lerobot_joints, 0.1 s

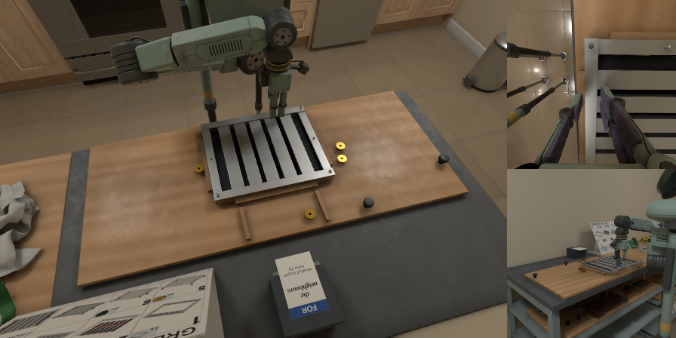R joints 69 105 -50 144 -49 99 -7, 440 37 949, 0 1 -100, 100 0 0, 29. Torso joints 584. Base. Camera 1026 -164 1556, -54 12 -84, 24 97 -1
{"j1.pos": 69.4, "j2.pos": 104.8, "j3.pos": -50.5, "j4.pos": 144.1, "j5.pos": -49.2, "j6.pos": 98.5, "j7.pos": -7.0, "grip.pos": 25, "t1.pos": 583.8, "forward.pos": 0.0, "left.pos": 0.0, "turn_left.pos": 0.0}

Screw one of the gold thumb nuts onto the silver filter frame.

{"j1.pos": 63.2, "j2.pos": 106.2, "j3.pos": -51.5, "j4.pos": 138.8, "j5.pos": -50.0, "j6.pos": 100.2, "j7.pos": -12.9, "grip.pos": 30, "t1.pos": 583.8, "forward.pos": -0.1, "left.pos": 0.0, "turn_left.pos": 0.0}
